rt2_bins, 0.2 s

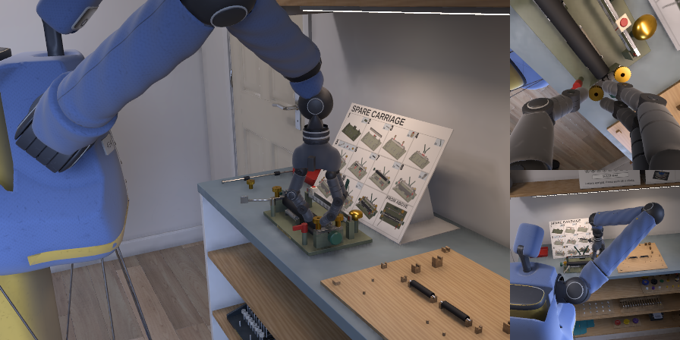R 633 -263 95, 0 1 -100, 87 -50 0, 19, tips 0 -22 177, 15 20 178, -15 19 177. Base. Camera 323 -1454 597, 13 94 -30, 99 -15 -5

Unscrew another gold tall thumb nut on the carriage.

0 128 128 128 128 128 129 218 128 127 128 128 128 128 128 128 128 128 128 128
